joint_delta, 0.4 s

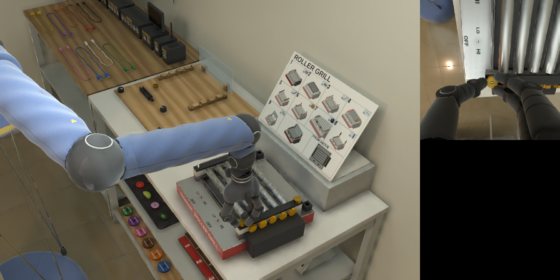R joints 53 87 -68 91 -73 -3 107, 557 -803 1019, 3 -1 -100, 97 -23 4, 11, tips 0 -17 176, 15 17 179, -15 17 177. Torso joints 919. Base. Camera -150 -1535 2160, 48 61 -63, 78 -62 0

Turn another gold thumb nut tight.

R489496510500498495719489t500517493i500491496m500482493
